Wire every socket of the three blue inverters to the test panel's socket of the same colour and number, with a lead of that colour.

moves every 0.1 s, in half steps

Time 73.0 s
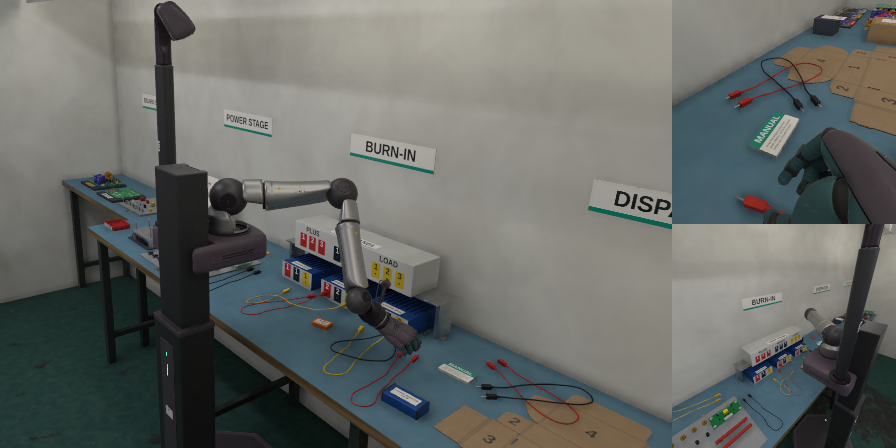C516 R570699611532582548582501443014t515526624i515568625m506543574r490540566l478540559e511593658

R516526501
hold
R500502502500500500500
hold
hold
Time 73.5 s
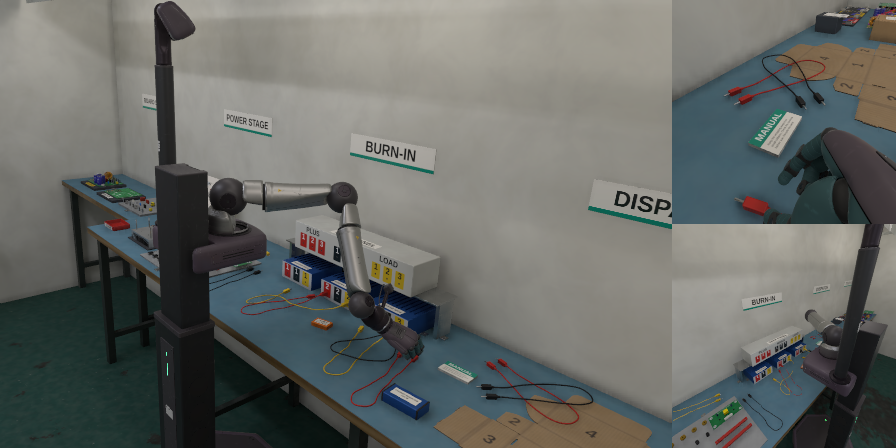C516 R572702612532582548582501443014t515526624i515568625m506543574r490540566l478540559e512596657

R498498500
R501504506t500504500i500498500
R509516522t501511497i501491498m500500498r500500498l501500499
R513530533498500498500t500505499i500497499m499500500r500500499l501500500
R515540535t500498500i500501500m500500501r500500501
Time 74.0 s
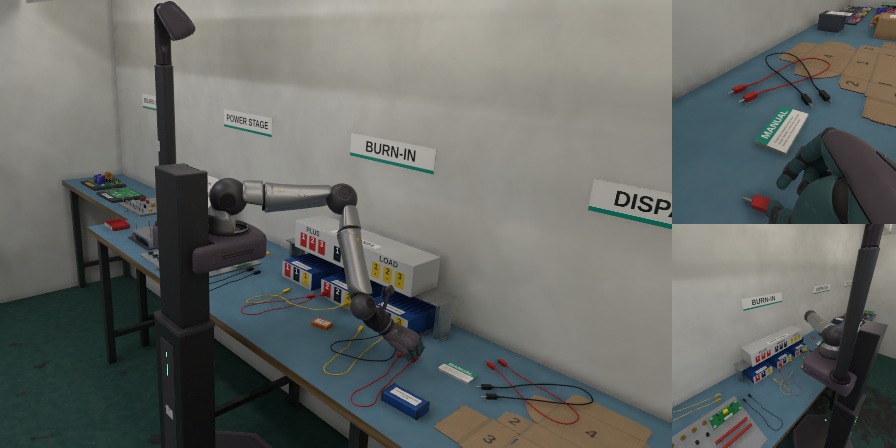C516 R573705615532582547583500443005t515533623i516563624m506543573r490540565l479540559e512598658

R510544526r500500501
R504538513t500496501e497534506
R501528504i499501501e497526504
hold
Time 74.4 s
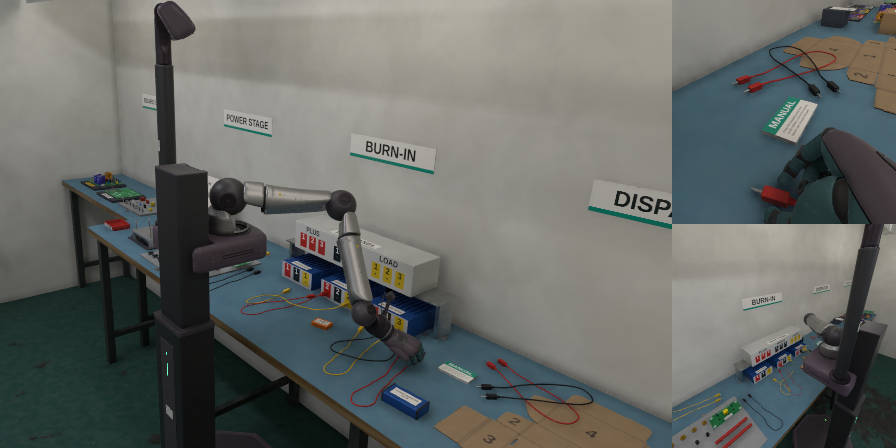C516 R575711618533582547582500443012t515528624i515566625m506543574r490540566l479540559e511604659

hold
Ri500499500
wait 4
R496498501
Rt499500500
hold
